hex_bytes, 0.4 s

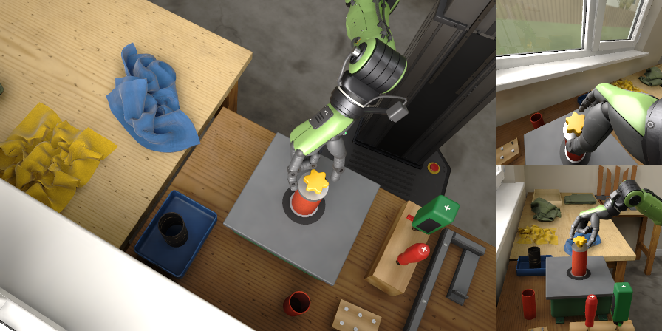R 151 725 267, 11 86 -49, -97 0 -23, 40, tips 15 9 124, 16 85 126, 6 43 73, -10 41 64. Base. Camera 1775, 4 93 37, 100 -4 0

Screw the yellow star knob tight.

8158038028AB5306389598008008007F37FD7F38008068108017F2811800800800
